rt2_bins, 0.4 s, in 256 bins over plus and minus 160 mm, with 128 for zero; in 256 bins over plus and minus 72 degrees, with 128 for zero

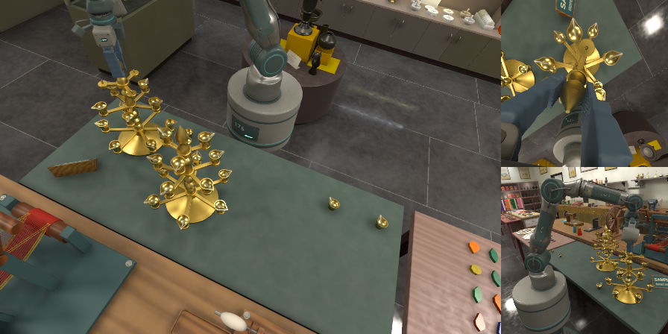R 471 -308 325, 0 1 -100, -72 -69 0, 32. Base. Camera 921 423 878, -53 -25 -81, -54 84 9

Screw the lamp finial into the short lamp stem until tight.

0 124 138 128 128 129 57 255 128 128 128
